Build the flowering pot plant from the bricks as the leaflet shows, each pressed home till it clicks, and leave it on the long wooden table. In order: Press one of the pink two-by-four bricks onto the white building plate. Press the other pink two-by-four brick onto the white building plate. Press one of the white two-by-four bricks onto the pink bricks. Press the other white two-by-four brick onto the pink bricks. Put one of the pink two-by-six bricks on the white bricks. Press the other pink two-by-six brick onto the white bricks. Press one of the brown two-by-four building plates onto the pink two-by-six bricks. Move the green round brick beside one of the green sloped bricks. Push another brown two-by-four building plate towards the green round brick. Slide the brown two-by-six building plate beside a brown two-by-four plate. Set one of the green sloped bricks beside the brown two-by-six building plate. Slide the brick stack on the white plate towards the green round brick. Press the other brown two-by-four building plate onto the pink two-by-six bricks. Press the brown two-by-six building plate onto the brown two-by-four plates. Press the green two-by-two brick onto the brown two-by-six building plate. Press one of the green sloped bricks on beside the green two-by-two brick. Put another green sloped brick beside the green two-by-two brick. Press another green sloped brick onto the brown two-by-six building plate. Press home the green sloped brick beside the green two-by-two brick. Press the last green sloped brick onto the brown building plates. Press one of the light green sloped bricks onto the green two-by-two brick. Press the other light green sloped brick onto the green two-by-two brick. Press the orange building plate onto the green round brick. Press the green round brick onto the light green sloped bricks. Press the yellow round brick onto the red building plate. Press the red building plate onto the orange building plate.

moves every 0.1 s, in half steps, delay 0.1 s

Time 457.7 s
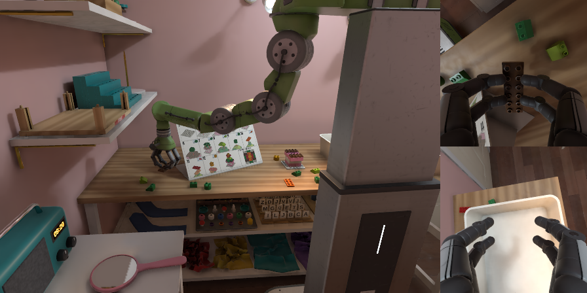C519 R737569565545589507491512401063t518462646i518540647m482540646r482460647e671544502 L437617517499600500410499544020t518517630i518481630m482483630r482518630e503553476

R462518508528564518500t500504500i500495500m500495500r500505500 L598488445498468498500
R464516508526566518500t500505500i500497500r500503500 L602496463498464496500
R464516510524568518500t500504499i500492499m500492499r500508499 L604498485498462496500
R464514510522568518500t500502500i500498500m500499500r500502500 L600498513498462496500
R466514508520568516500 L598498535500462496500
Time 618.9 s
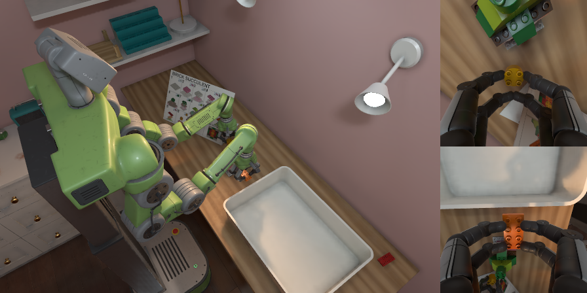C550 R514756425500600500416499446019t518483631i518517631m482517631r482482631e460712374 L497772490508600505400508505025t518520646i518480646m482495641r482505641e425731455

R469494608m500495498 L447434497516548491500
R452496601 L448436495518548492500
R443502594 L448436495520548493500
R444510583 L447436497521548495500
R456520560 L446436496521548495500
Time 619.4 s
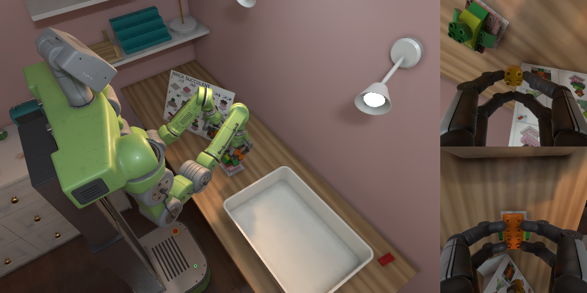C550 R506756454500600499416500446019t518483631i518517631m482517631r482482631e464710391 L484755490522597514414513549025t518520646i518480646m482495641r482505641e411734450

R474526536 L446436496522546496500
R487518516 L444436495522540496500
L445440493520534497500
L451456494514524499500
L461476497509516500500
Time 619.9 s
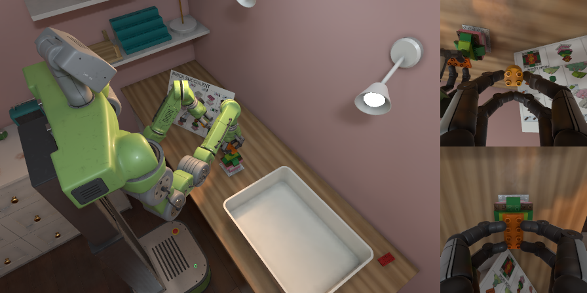C550 R500761463500600500416500446019t518483631i518517631m482517631r482482631e463712397 L468737489535591522442503581025t518520646i518480646m482495641r482505641e398731445

L476492498
L492498498
hold
hold
hold
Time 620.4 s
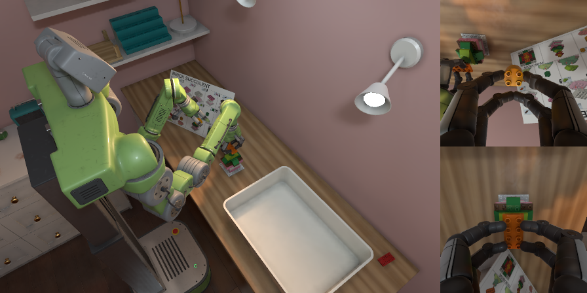C550 R500761463500600501416500446019t518483631i518517631m482517631r482482631e463712396 L464735489535591522446501584025t518520646i518480646m482495641r482505641e396731444

hold
R497498496
R498498495 L500498496
hold
hold
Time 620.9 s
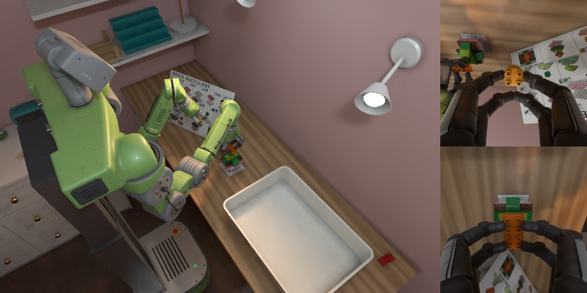C550 R500761463500600501416501446019t518483631i518517631m482517631r482482631e463712396 L464735489535591522445501584025t518520646i518480646m482495641r482505641e396731444

hold
R500504500
R502510501500502500500
R500510500
R499508497
R499506497
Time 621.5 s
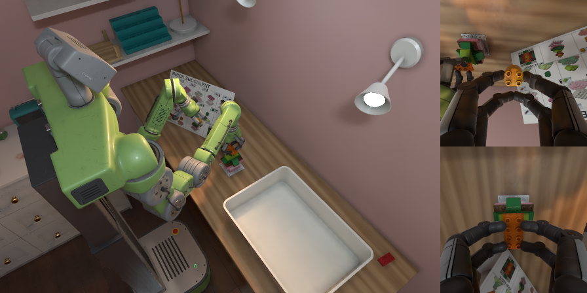C550 R500763463500600500415500447018t518483631i518517631m482517631r482482631e463713396 L464735489535591522445501584025t518520646i518480646m482495641r482505641e396731444

R499504497
hold
hold
R498500499501500498500
hold
R499502497
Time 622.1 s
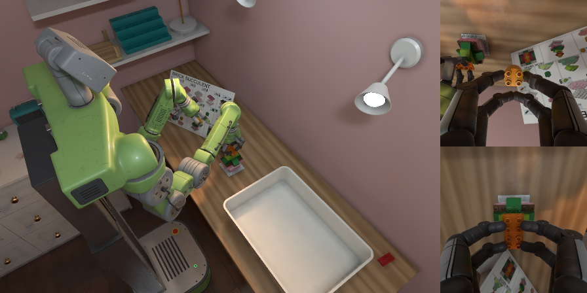C550 R500764463501600501415501447018t518483631i518517631m482517631r482482631e463713396 L464735489535591522445501584025t518520646i518480646m482495641r482505641e396731444

R499502497
R499504497
R498504499
R499506497 Lt501473487i499540478
R499512497
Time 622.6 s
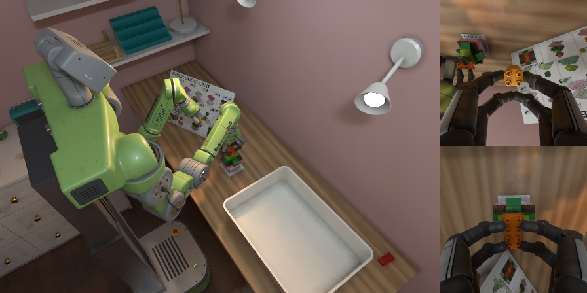C550 R500764463501600501415501447018t518483631i518517630m482517631r482482631e463714396 L464735489535591522445501584025t518520646i518480646m482495641r482505641e396731444

R499518497
R499522497
R499524497
R499530497 L500500500
hold
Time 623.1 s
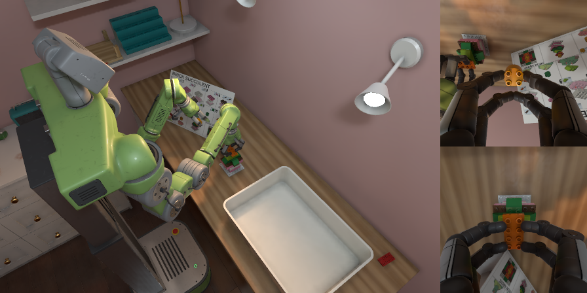C550 R500766464501600502415502447019t518483630i518518629m482518629r482482630e463715396 L464734488535591522445501584025t519520646i518480646m482495641r482505641e396731444

hold
R499522497
R499514497
R499508497
R497502496
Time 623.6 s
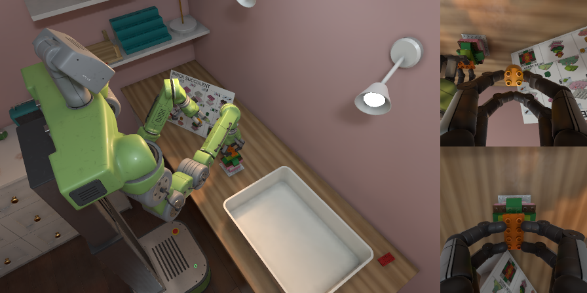C550 R500766463501600501415502447019t518483630i518518629m482518629r482482630e463715396 L464735489535591522445501584025t519520646i518480646m482495641r482505641e396731444

R497500496
hold
hold
R499502497i500496498m500495498r500504498
Rt500501499i500499499m500499499r500502499
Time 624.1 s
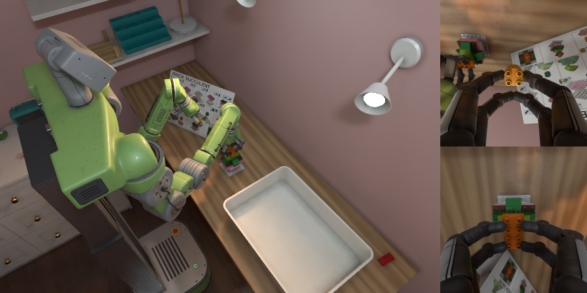C550 R500765463501600501415501447019t518483630i518518630m482518630r482482630e463714396 L464735489535591522445501584025t519520646i518480646m482495641r482505641e396731444

Rt500499500i500501500m500501500r500499500
Rt500498500i500502500m500502500
Rt500497500i500503500m500502500r500497500
hold
Rm500502500
Rm500502501
R499500497i500501501
Rt500499501m500502501r500499501
R499498497
Ri500501501m500502501
R499494497m500501501
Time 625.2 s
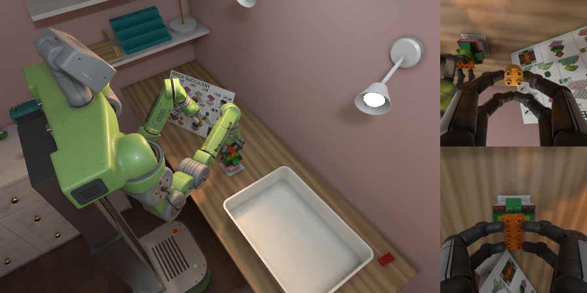C550 R500765463501600501415501447025t518480630i518520630m482520630r482479630e463714396 L464735489535591522445501584025t519520646i518480646m482495641r482505641e396731444

R499466497t500501500m500499500r500501500e502500501 Le489486492
R506434494502504501500t500501500
R530428478502518501500
R555442457499536502500t500499500 Lt499473487i501540478
R569454448499546502500 Li501540478
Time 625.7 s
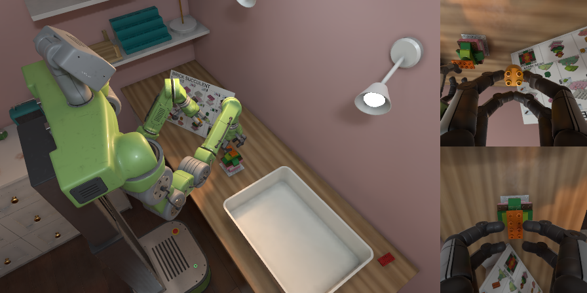C550 R503755461501600502412502452024t518480631i518521631m482520631r482480631e464712396 L464735489535591522445501584025t519520646i518480646m482495641r482505641e394729443

R571464448500552500500 Li501540478
R571470448498556499500 Li501540478
R568472450497558501500 Li501540478
R565474451499558502500 Li501540478
R565476451500560500500 Li501540478
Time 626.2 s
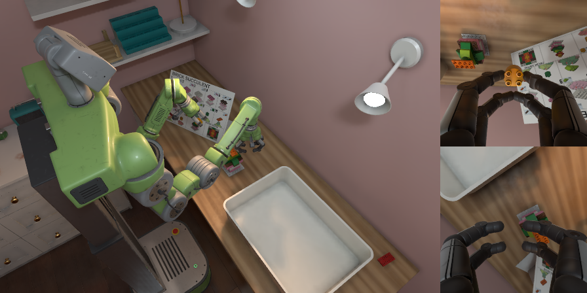C550 R523745447500600501400500504026t518479631i518521631m482520631r482480631e475706392 L464735489535591522445501584025t518520646i518480646m482495641r482505641e394729443

R565476451498560499500 Li501540478
R565476451498560499500 Li501540478
R566478449500558500500 Li501540478
R566478449500558500500 Li501540478
R566476449500558500500 Li501540478
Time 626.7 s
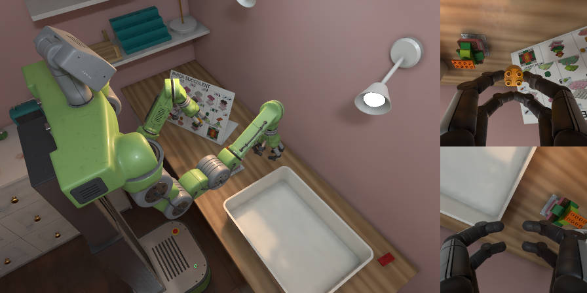C550 R540739435500600501414500552026t518479631i518521631m482520631r482480631e483703389 L464735489535591522445501584025t518520646i518480646m482495641r482505641e394729443

R569478448498554499500 Li501540478
R570482447498550499500 Li501540478
R569488448500544500500
R554500459501530498500
R537510470501518498500
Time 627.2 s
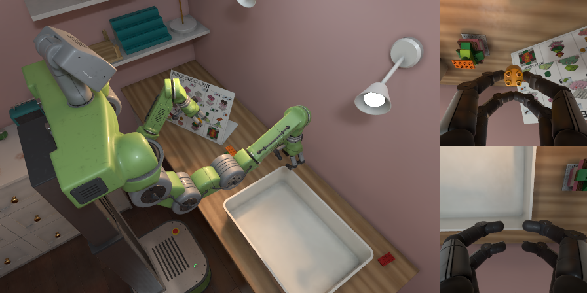C550 R559735421499600500449500586026t518479631i518521631m482520631r482480631e496699386 L464735489535591522445501584025t518520646i518480646m482495641r482505641e394729442

R517508484
R503502495
R496498498499500497500
hold
hold
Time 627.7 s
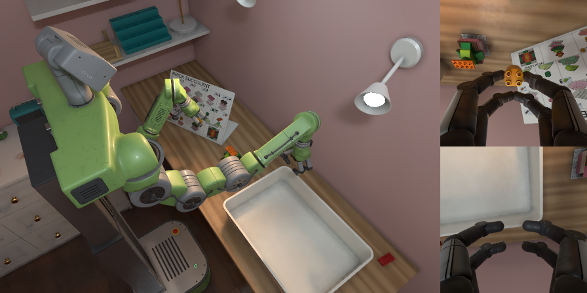C550 R564736417500600500456500590026t518479631i518521631m482520631r482480631e499700384 L464735489535591522445501584025t518520646i518480646m482495641r482505641e394729442

B501496500
B502489500
B504480500
B506472500
B507464500
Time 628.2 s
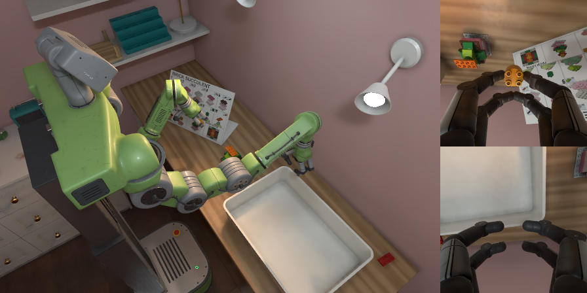C550 R566736415501600500456501590026t518479631i518521631m482520631r482480631e502700381 L467735487536591522445501584025t518520646i518480646m482495641r482505641e397729439

B508458500
B510452500
B511447499
B512442499
R499500497 B513438500
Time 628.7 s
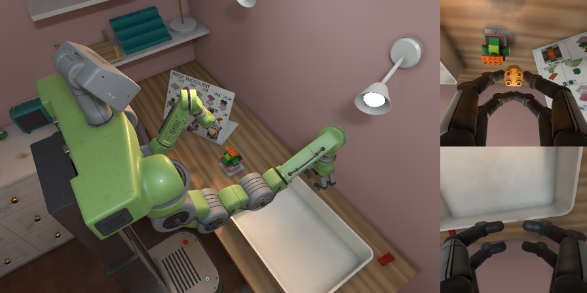C550 R584736397500600500456500590026t518479631i518521631m482520631r482480631e519700364 L484735469535591522446501584025t518520646i518480646m482495641r482505641e414729422

B513435500
B513434500
B513435500
B514435500
B513437499
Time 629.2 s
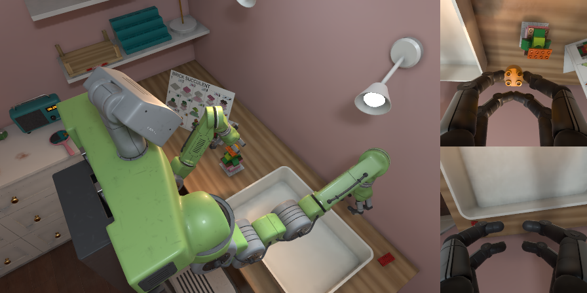C550 R609736372500600500456500590026t518479631i518521631m482520631r482480631e543700339 L509735443535591522446500584025t518520646i518480646m482495641r482505641e439729397

B512440499
B511444500
B511448500
B510454500
B508461500
